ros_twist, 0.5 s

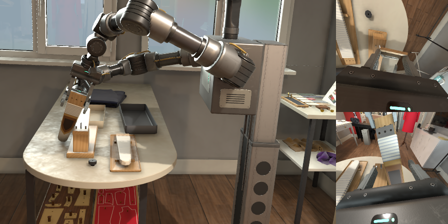R 677 -33 187, -1 97 -24, 94 9 32, 86. L 636 94 270, 33 -10 -94, 94 10 32, 61. Base. Camera 383 1603 614, -6 -97 -25, -100 5 6

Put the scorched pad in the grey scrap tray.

right_twist: {linear: {x: -0.002, y: 0.078, z: -0.018}, angular: {x: -0.02, y: -0.01, z: -0.02}}
right_gripper: {position: 0.076}
left_twist: {linear: {x: 0.000, y: 0.000, z: 0.000}, angular: {x: 0.00, y: 0.00, z: 0.00}}
left_gripper: {position: 0.047}
cmd_vel: {linear: {x: 0.000, y: 0.000}, angular: {z: 0.000}}
